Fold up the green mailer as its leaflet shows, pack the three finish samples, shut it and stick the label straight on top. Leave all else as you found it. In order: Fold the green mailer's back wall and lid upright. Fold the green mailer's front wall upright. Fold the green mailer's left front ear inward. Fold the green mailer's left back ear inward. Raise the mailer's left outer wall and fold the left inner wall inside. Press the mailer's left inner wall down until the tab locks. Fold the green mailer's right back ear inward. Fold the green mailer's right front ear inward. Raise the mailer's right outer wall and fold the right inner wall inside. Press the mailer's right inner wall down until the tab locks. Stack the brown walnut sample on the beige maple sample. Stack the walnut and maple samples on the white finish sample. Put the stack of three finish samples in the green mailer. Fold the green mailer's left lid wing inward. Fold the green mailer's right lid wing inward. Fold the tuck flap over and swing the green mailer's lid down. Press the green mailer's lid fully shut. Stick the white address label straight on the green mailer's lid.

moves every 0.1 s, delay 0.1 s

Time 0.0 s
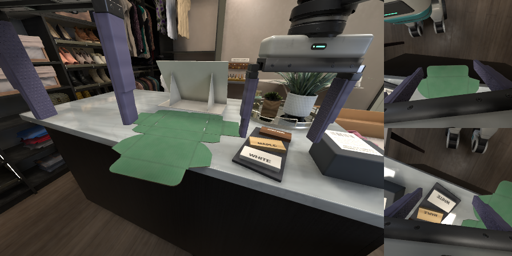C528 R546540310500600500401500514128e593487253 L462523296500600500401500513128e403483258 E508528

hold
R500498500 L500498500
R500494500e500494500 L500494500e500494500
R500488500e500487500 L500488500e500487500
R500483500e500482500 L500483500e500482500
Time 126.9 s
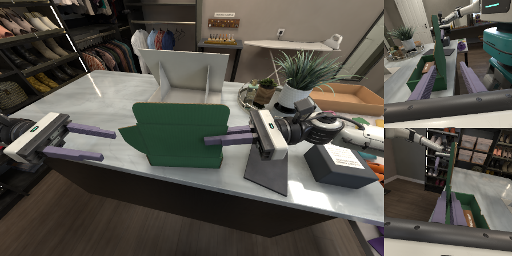C545 R509571309402521507506498600009e632544257 L446573302598521496495503400064e364542236 E500545

L526500497
L517500515
L510499525
L510499528
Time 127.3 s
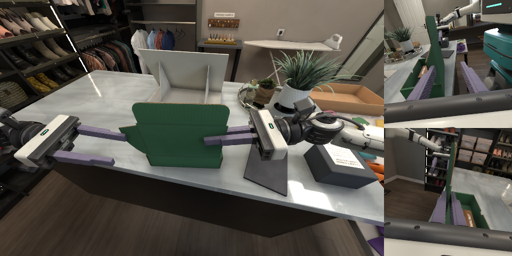C545 R509571309402521507506498600009e631544257 L455572303598521496495503400063e363542235 E500545

L517499525e506502529
L526499520e507500527
L532499512500500500495
L535499504
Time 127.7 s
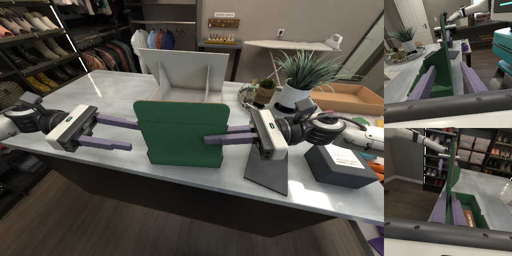C545 R510571310403521508508498600009e632544256 L464572312598521495494503400063e366543248 E500545

L535500498500499500475
L536500494
L536500493500500500460
L536500495
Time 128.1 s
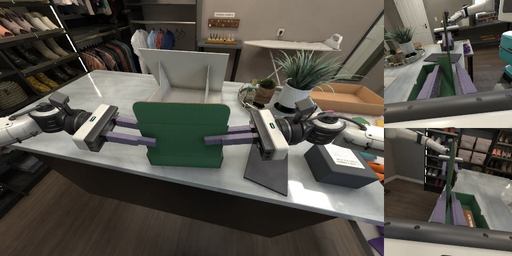C545 R510571309402521507507497600009e632544256 L479572312598521496495503400028e369544254 E500545

L527500497
L512500499
hold
hold
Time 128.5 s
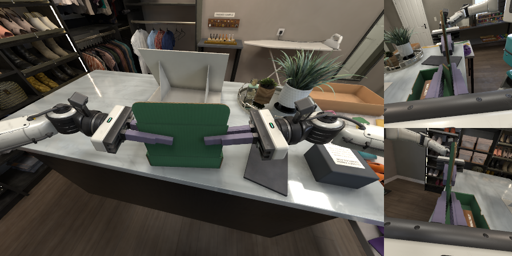C545 R509571309402521506506498600009e631544257 L488572311598521495495503400018e371545260 E500545

L500500500500500499491
L500500500500500500491
L500500500500500500482
hold
hold
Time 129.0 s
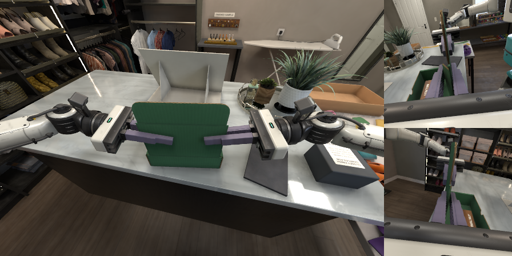C545 R509571309402521506506498600009e631544257 L488572311598520496495503400018e371545260 E500545

hold
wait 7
L500500501
hold
hold
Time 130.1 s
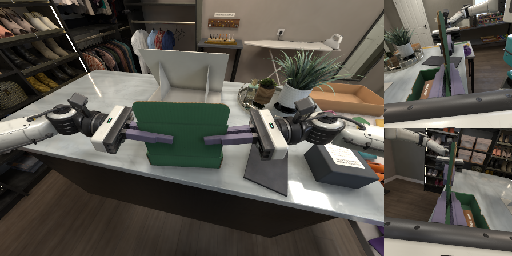C545 R509571309403521507507498600009e632544256 L488572311598520496495503400010e371545260 E500545

R500500499501498500515
hold
hold
R500500499500499500500
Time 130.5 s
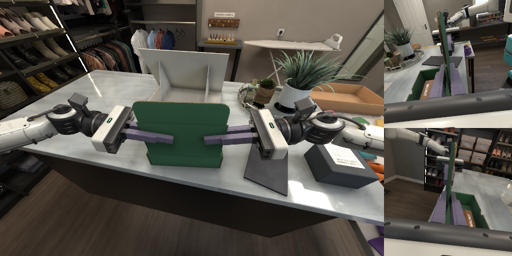C545 R509571309403521507507497600009e632544257 L488572311598520496495503400010e371545260 E500545

hold
L500500500
R509500500500500500518
R526500499
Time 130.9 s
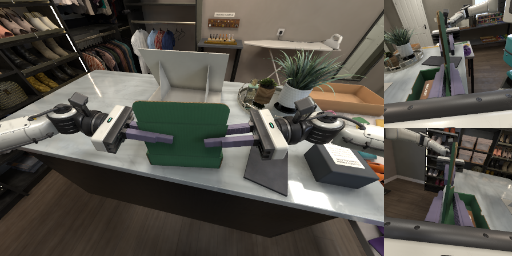C545 R510571309402521506506498600035e632544256 L488572311598520495495503400010e371545260 E500545

R538500500499501500505
R539499500
R531491499500500500485
R520476496
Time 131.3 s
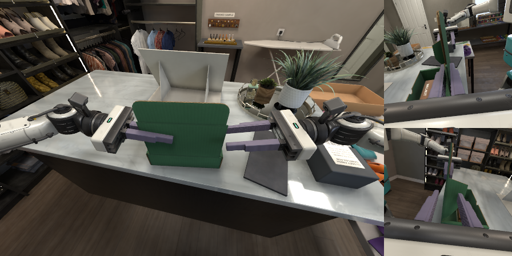C545 R525570309403521508508498600048e635543246 L488572311598520495495503400010e371545260 E500545

R510465492500499500468
R502461487
R496462483500500500460
R493465477500500500478
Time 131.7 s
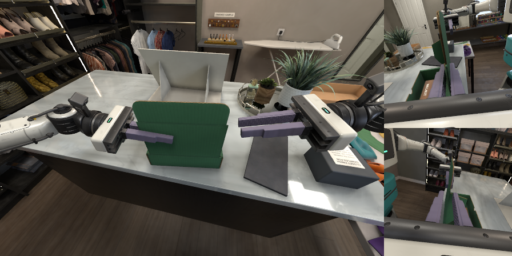C545 R529555304403521507507498600012e637540239 L488572311598520495495503400010e371545260 E500545

R494475480
R497489490
hold
hold
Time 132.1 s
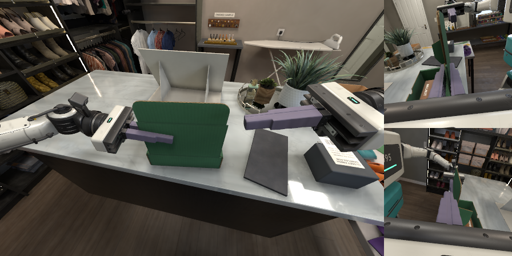C545 R527547298403522507507498600000e638539234 L488572311598520496495503400010e371545260 E500545

R483500502
R467500504499499501500e495495529 Le500500501
R461501505499499502500
R462500505500500502500
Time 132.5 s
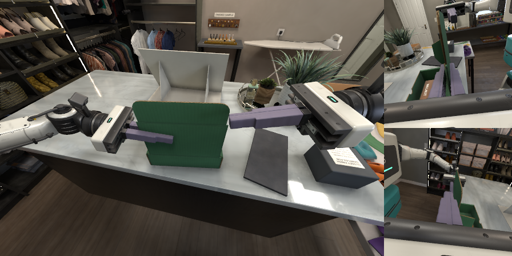C545 R517547299402521506506499600000e637538240 L488571311598520495495503400010e371545260 E500545

R463500504499501502500
R465500506499501502500
R479499514 L500500501499500500500
R495497522 L500500502496501501500e502495505
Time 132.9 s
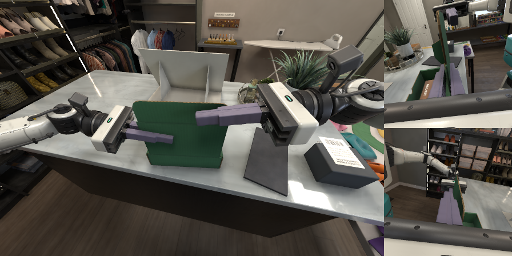C545 R502547302402518506506500600000e632537256 L488571311598520495495503400010e371545260 E500545

R502499528 L500501505493501501500
R503502532e491502516 L501501507490500501500
R503504535e490502517 L501501507490501501500
R503506536e489503517 L501502506490502501500
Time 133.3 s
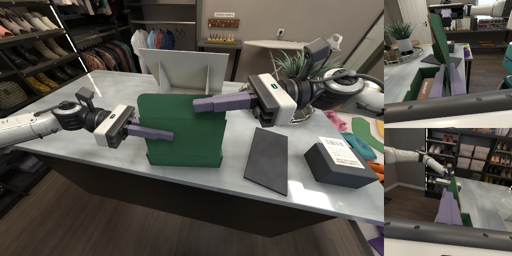C545 R502547314402518506506501600000e628538263 L488572314598520494497489401010e373544262 E500545

R503513538e488507518 L501503506488503501500
R504521541e487509519 L501504507486504501500
R505526542e485512519 L501504507486504501500
R505529540501502498500e485513518 L502504507486504501500
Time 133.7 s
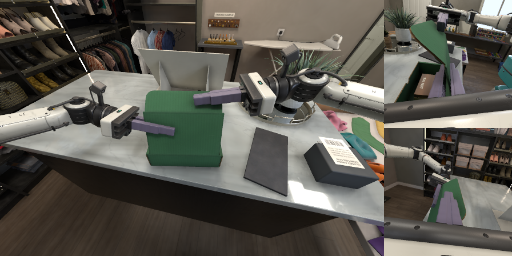C545 R502553328402517504504501600000e623540271 L488573320598519490497466406011e376544268 E500545

R505533533501503495500e488511513 L502505506486503500500
R504539522500502493500e492506508 L502506506486503500500
R502542513499501492500 L501507508484502500500
R503542512499501491500 L502507508485502500500
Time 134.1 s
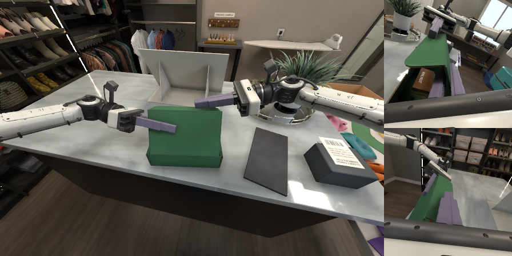C545 R503566340403523505505500600000e617545278 L488576324597517484497444417010e381544274 E500545

R502537507500501492500 L502506507487502500500
R501528501500500494500 L501506506489501500500
R501524498500500494500 L501506506490500500500
R500523497500500495500 L501507507489499500500
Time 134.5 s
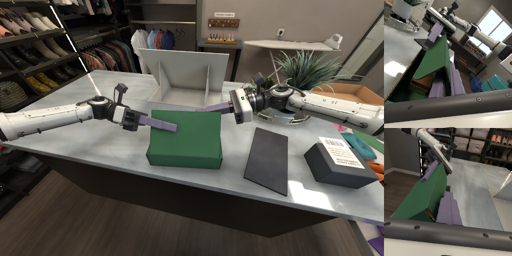C545 R504579343405531506506500600000e614546280 L489579326597515479496428431010e386546280 E500545

R499524497500500495500 L501509509487499500500
R499525497499500495500 L501509510486498500500
R499518497 L501506509492497500500
hold
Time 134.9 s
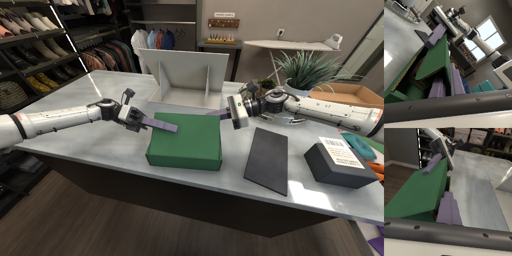C545 R504587344408537507507500600000e613547281 L489583328596511474496415448010e391549284 E500545

hold
hold
R499507497 L501503507496496499500
R499509499 L501507509490496500500
R499507502 L501508509489496500500
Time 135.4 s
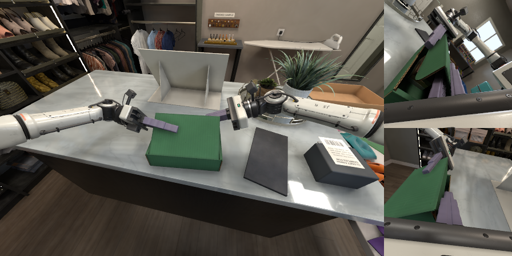C545 R505588344408538507507500600000e613548282 L489584329596511473496413451010e392550285 E500545

R499502502 L500509508490496500500
R498499503 L500510507490497500500
R499498503 L500509507491497501500
L500507506495497501500
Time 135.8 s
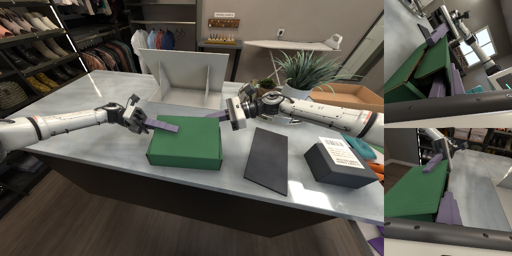C545 R505590346408538506507500600000e611549283 L489586330596507472496406465010e395552287 E500545

hold
hold
hold
hold
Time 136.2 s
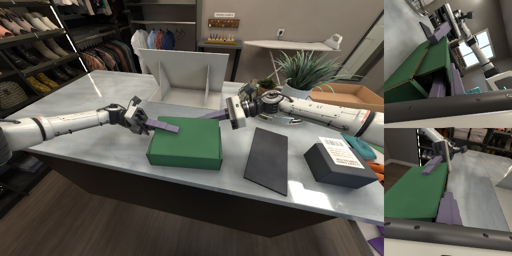C545 R505590347408538507507500600000e610549284 L489587331596506472497405469010e396553287 E500545

R500504497499500497500
R502507496499501495500 L499503504500497500510
R502506495499501496500e502491500 L499502504500497499508
Le499499500
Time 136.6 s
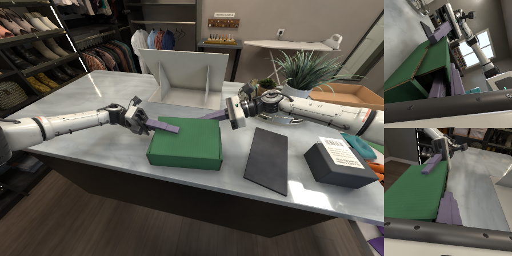C545 R505591347409541507508500600000e611548283 L490588331596507472498405469010e396553287 E500545

hold
L497503502
L484502505
L470502509
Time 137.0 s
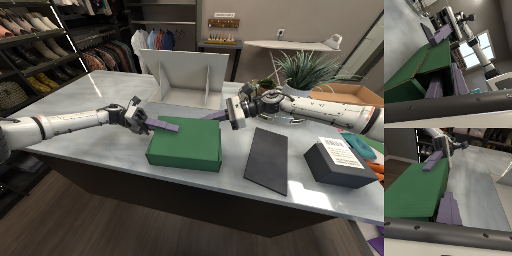C545 R505592346410542508509500600000e611546284 L490588332596506473497405469019e396552288 E500545

R501504499500500499500 L462501511
L462501510
L463501510
L463501510
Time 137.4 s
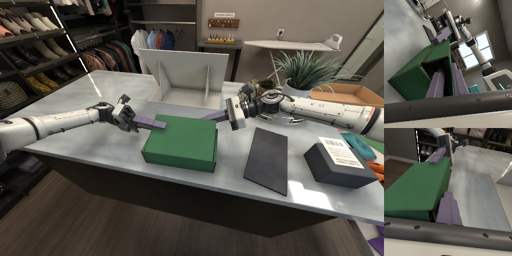C545 R505591346410542508509500600000e611546284 L476587335596505474497405469018e395553286 E500545

L463500510
R502501500 L468496509498499501505
R504485505500500498500 L490484509492494506500e487481494
R505468507500500496500 L511470508486489510510
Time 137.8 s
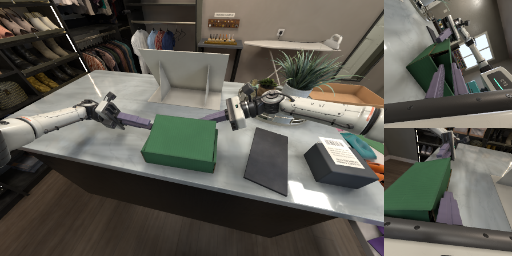C545 R505591346410542508508500600000e611546283 L461586339597506475498405470018e396554286 E500545

R502460497500500495500 L519464506483486512500
R498466486499500495500 L518467506483486512500
R497483480499500496500 L511480504489491507500
R496502478500500497500 L504494502
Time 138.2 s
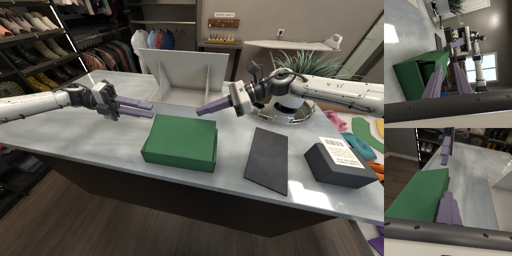C545 R506577345413548508509500600000e612535283 L467572343598518491518402495028e385538279 E500545

R497515486
R499520496
R500522500499499500500
R500524500
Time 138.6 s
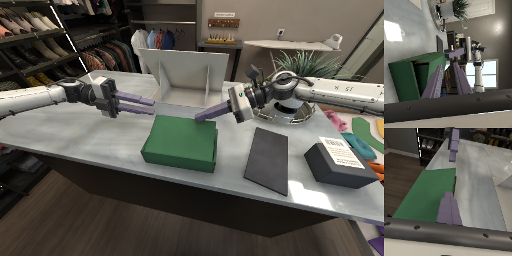C545 R505580339414550508509500600000e614535280 L468571343598520493520402499028e384537278 E500545

R500524500e497508503
R500521502
R500512502
R502503499500500499500
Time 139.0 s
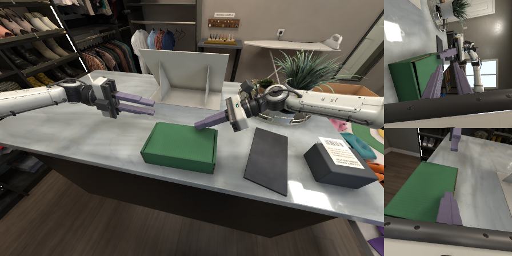C545 R505591340414550507508500600000e613539282 L468571343598520493520402498028e384537278 E500545

R511487493500500495500
R519475485500500491500
R517473474500500491500 L500499499500500501500
R511477466499500492500
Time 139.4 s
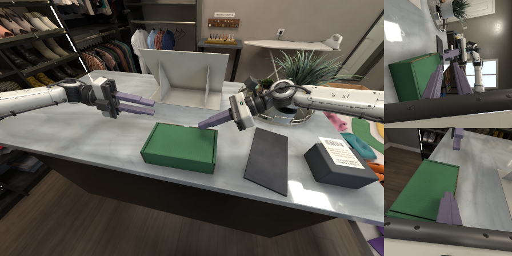C545 R509586336417556507508500600000e616533279 L468571343598520493520402498028e384537278 E500545

R506482462499500493500 L500500500500500500500
R502485460499500494500
R501485458499499495500e508479480
R501485458499499495500
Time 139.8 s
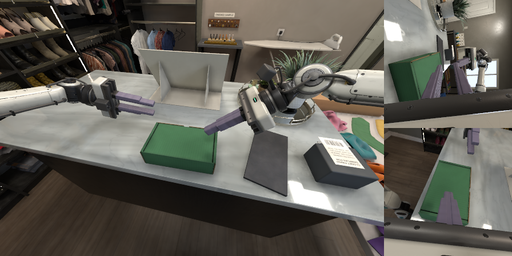C545 R512578320424565507509500600000e622523269 L468571343598520493520402498028e384537278 E500545

R501485458499500494500
R501487462499500495500
R500492477499499497500
R500498492
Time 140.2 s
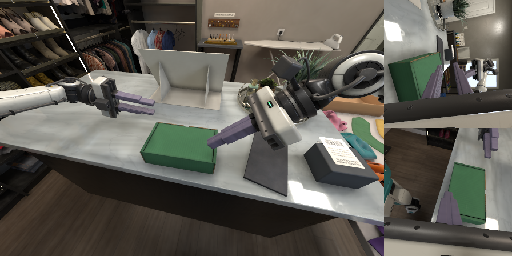C545 R513571302429570507509499600000e625515260 L468571343598520492520402498028e384537278 E500545

hold
hold
B500500499
B500500492
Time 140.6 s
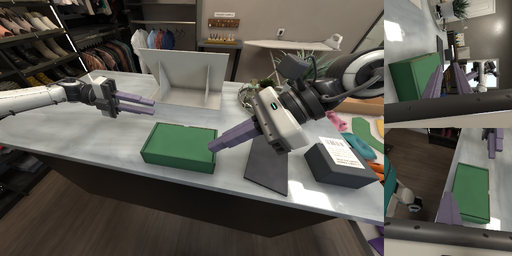C545 R513570300430571506508500600000e625514260 L468571343598520493520402498028e384537278 E500545

B501500479
B501500464
L502500500 B501500450
R501500500 L502500500 B502500440
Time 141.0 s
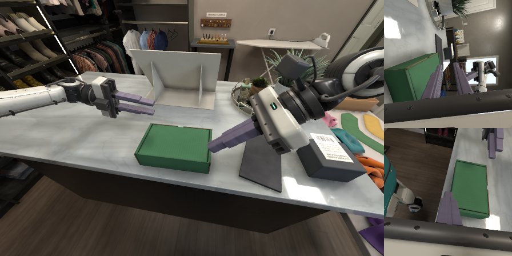C545 R513570300430571506508500600000e625514260 L468571343598520493520402498028e384537278 E500545

B502500433
R501500500 B502500430
L501500500 B502500430
B502500433
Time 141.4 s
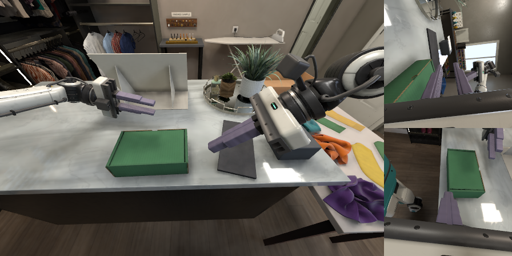C545 R513570300430571506508500600000e625515259 L469571343598520492520402498028e384537278 E500545

L500500500500500500500 B502500440
L499500500 B501500450
B501500463
R499500500 L498500500 B501500477
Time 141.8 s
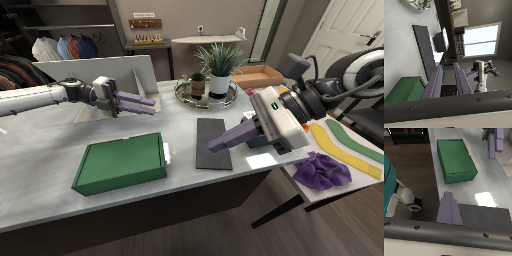C545 R513570300430571506508500600000e625515259 L469571343598520492520402498028e384537278 E500545

L498500500
L498500500
R499500500
hold
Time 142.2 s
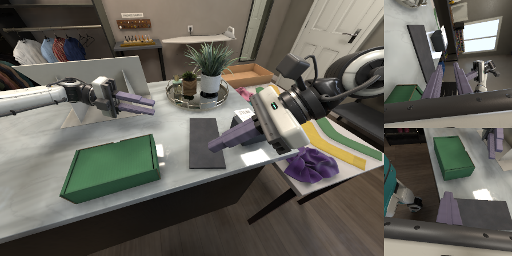C545 R513570300430571506508500600000e625515260 L468571343598520492520402498028e384537278 E500545

hold
hold
hold
L522503509500497500500
L544507519500494500500
